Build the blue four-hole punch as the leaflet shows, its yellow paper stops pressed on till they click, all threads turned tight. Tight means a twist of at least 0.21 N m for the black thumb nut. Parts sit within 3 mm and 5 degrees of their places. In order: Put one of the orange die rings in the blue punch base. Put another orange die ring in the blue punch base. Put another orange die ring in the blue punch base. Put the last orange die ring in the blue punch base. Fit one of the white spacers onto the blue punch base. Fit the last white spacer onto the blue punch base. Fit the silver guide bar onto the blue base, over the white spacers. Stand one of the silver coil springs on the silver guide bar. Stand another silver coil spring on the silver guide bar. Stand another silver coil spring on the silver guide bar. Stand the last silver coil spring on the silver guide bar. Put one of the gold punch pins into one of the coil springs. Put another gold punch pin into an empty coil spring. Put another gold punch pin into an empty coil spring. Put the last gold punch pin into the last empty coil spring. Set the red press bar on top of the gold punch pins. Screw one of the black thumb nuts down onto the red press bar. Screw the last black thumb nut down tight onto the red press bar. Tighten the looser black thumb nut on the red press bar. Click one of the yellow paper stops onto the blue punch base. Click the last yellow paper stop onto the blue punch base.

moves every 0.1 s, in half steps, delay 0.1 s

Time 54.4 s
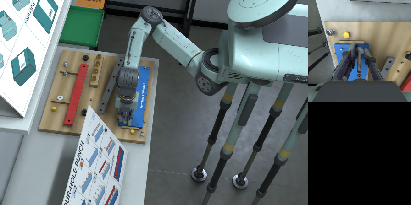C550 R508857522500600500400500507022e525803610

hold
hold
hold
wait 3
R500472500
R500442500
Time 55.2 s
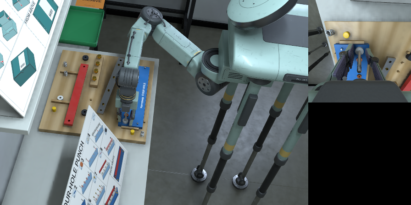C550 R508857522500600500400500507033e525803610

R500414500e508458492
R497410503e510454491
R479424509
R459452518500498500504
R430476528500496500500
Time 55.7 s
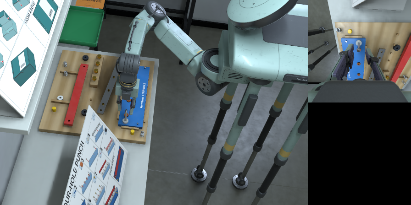C550 R507839522500600500400500507033e527794609

R410490537500494500500e496510499
R401498541502490500500e490512494
R399500541502488500500e496494493
R400500539500488502500e500482490
R399500541500488502500e493488485
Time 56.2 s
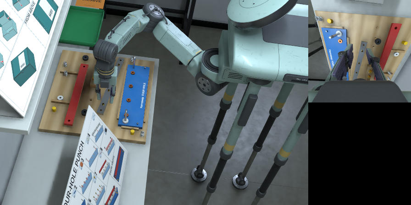C550 R484834532501600500400501500037e526796608

R397504542500486502500e483504479
R397508542500486502500e476512475
R398512539500488502500e473516469
R402518539501488504500e472516467
R406532538501488504500e472522467
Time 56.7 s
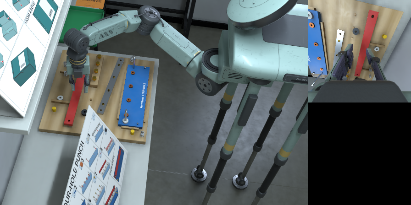C550 R458835542501600499401501489037e521797602

R412546536500490502500e472524465
R434564525500494502500
R460574515
R483560506501498504500
R494536501
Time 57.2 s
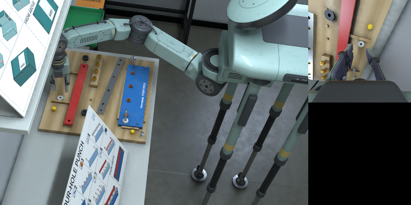C550 R439848550501600499402501482037e515804595

R500516500
hold
hold
hold
R500520500
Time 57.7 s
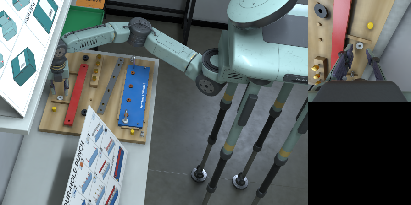C550 R438853550500600500402500481037e515807596

R500538500
R500540500e499514504
R500528500
hold
hold
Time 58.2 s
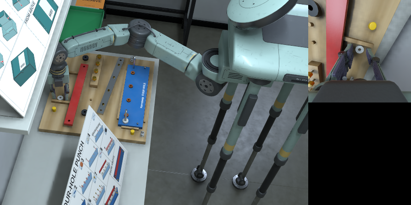C550 R438861550500600500402500481037e515810597

R500500500
R500500500500500500482
R500502500
hold
hold
hold
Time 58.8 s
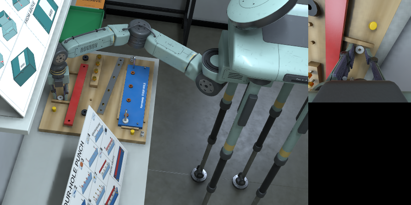C550 R438861550500600500402500481026e515810598

hold
hold
R500500500500500500493
R500500500500500500504
hold
hold
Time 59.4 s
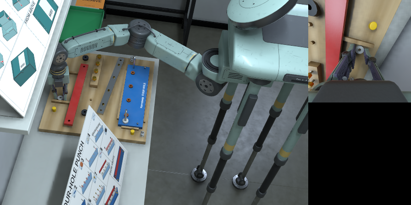C550 R438861550500600500402500481023e515810598

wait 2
R500472500
R503440503
R514414509500502500500e508454500
R529406518500504500500e517448513
R548412530500506500500e532452534
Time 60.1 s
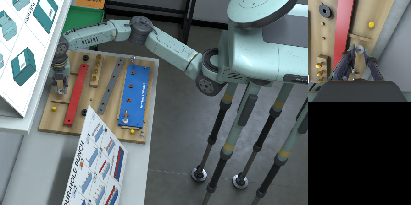C550 R440848552499600500402499482023e516806597

R565428541500508498500e544466551
R577448550500510498500e555472563
R584462555500510498500
R591474559502510498500
R594484561500510498500
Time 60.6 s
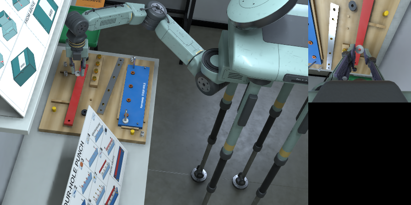C550 R459832564499600500401499490023e529796612

R594492561500510498500e583494567
R591496559499510496500e595472558
R592500561499510496500e600472553
R594502561500512498500e602490551
R594504561500510498500e601506547
